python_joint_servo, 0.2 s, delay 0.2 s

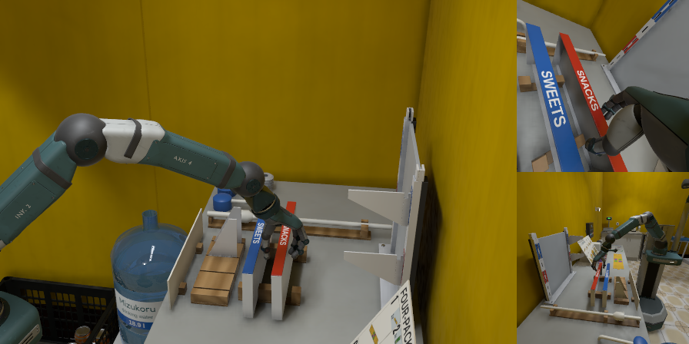R joints 49 41 79 30 0, 507 -493 129, -8 9 -99, 65 -75 -12, 50, tips 15 14 124, 21 79 125, 4 79 125. Torso joints 581. Base. Camera -696 -841 965, 85 28 -45, 32 -95 0
arm.servo_j([0.857, 0.723, 1.374, 0.520, 0.004])
arm.gripper.move(0.050)
arm.move_thumb(0.015, 0.014, 0.124)
arm.move_index(0.021, 0.079, 0.125)
arm.move_middle(0.004, 0.079, 0.125)
torso.move(0.581)
base.move(0.000, 0.000, 0.000)

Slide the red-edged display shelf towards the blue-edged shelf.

arm.servo_j([0.856, 0.708, 1.364, 0.545, 0.005])
arm.move_index(0.021, 0.078, 0.125)
